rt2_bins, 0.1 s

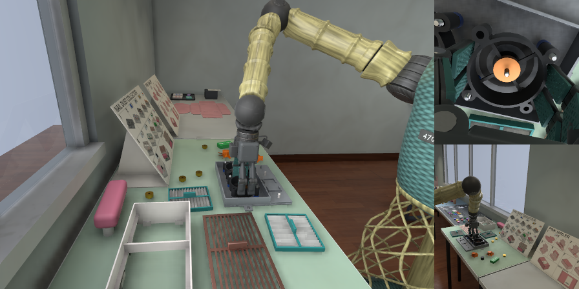R 629 -145 39, 1 0 -100, -1 100 0, 81. Base. Camera 797 507 426, -12 -92 -36, -99 11 4

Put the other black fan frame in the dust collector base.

0 128 128 128 128 128 128 47 128 128 128
